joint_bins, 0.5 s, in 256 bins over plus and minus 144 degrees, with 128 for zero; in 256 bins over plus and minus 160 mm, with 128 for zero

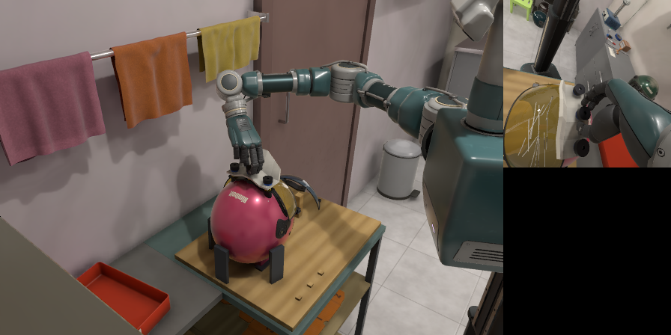R joints 87 59 -87 77 123 -100 -105, 495 -298 1096, 1 -1 -100, -59 81 -1, 31, tips 15 25 124, 24 70 125, 6 70 125, -10 43 57, -22 42 51. Torso joints 809. Base. Camera 308 642 1639, 17 -85 -50, -98 -19 0

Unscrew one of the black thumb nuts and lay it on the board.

125 143 130 147 120 159 175 86 128 128 128 127 128 128 128 128 128 128 127 132 128 127 133 128 128 128 128
